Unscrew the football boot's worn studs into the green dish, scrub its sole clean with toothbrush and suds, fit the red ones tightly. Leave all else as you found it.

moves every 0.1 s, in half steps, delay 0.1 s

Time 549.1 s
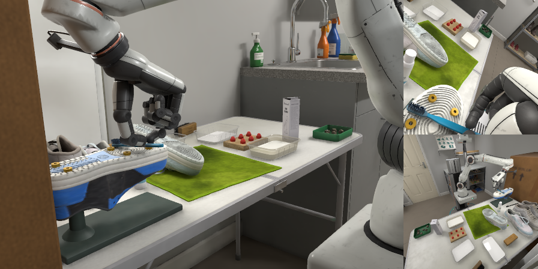C514 R474550433500600501570499571000t524551655i528576658m509564589r486561579l469559572e557471415

R502510501
hold
hold
hold
hold
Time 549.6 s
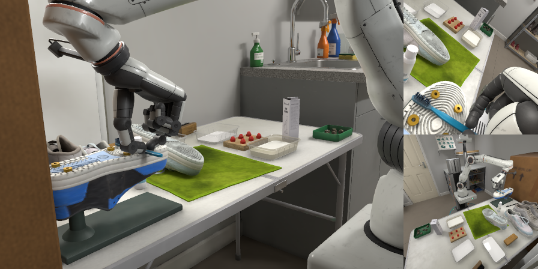C514 R474552433500600501570499571000t526551655i528577658m509564589r486561579l469559572e556471415

hold
R503496502
hold
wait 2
Rt501506497i500494497
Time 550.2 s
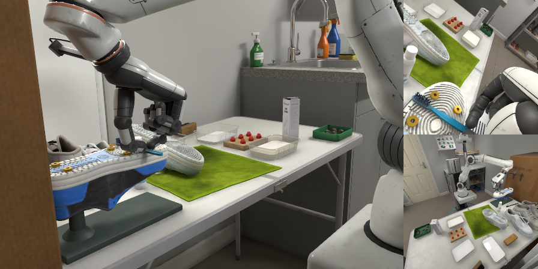C514 R475552433500600501570499571000t526551655i528577658m509564589r486561579l469559572e556471415

Rt499500500i500499500
Rt500499500i500501500
Rt500498500i500502500
Rt500497500i500503500
